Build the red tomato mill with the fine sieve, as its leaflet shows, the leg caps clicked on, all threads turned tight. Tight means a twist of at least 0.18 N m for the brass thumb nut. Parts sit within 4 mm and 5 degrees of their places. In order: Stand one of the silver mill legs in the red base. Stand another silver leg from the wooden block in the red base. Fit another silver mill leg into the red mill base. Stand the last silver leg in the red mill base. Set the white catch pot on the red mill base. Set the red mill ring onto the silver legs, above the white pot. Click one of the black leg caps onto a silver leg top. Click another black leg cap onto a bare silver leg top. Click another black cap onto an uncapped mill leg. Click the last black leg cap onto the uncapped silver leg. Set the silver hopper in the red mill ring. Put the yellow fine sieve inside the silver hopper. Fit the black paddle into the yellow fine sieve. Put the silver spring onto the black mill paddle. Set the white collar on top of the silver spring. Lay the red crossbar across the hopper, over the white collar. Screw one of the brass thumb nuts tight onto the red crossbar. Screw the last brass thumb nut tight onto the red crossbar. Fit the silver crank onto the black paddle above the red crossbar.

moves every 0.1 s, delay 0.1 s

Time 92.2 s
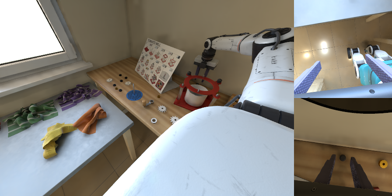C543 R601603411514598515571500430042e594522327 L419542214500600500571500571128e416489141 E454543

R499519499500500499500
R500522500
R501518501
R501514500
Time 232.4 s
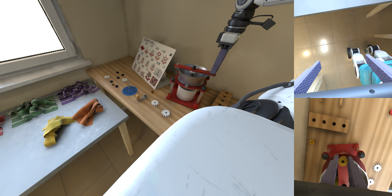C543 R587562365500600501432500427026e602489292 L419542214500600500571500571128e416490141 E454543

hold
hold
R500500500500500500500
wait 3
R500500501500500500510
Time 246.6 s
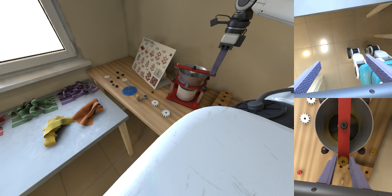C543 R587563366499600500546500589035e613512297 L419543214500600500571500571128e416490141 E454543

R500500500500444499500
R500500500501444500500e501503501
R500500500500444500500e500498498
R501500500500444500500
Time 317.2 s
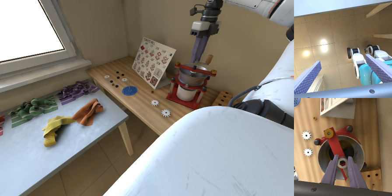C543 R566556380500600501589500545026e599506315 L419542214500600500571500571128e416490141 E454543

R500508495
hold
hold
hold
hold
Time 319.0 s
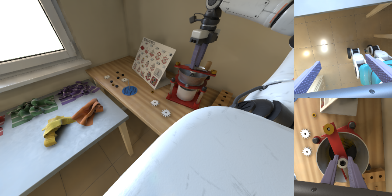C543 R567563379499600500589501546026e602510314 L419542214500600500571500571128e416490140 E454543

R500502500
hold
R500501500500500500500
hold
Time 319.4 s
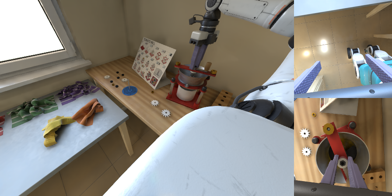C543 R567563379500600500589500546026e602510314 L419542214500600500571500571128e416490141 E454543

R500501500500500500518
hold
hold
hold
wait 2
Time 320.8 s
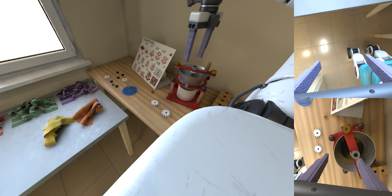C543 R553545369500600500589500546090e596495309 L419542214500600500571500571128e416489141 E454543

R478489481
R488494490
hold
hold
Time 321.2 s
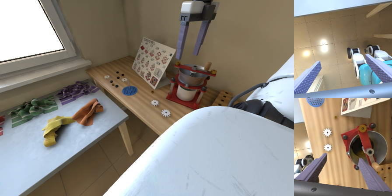C543 R545541362500600500589500546090e595492308 L419542214500600500571500571128e416489141 E454543

R500501500
hold
hold
hold
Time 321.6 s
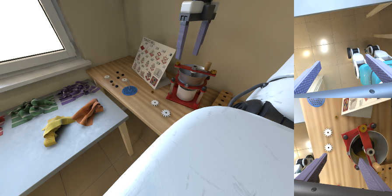C543 R545541362500600500589500546090e595492308 L419542214500600500571500571128e416490141 E454543

hold
hold
hold
hold
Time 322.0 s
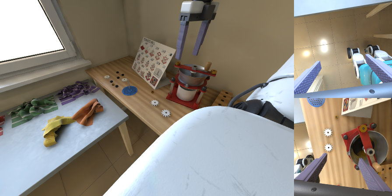C543 R545541362500600500589500546090e595492308 L419542214500600500571500571128e416490141 E454543

hold
hold
hold
hold
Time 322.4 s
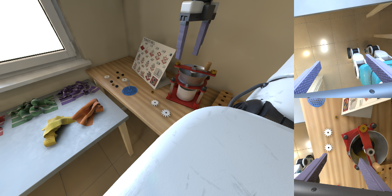C543 R545541362500600500589500546090e595492308 L419542214500600500571500571128e416490141 E454543

done
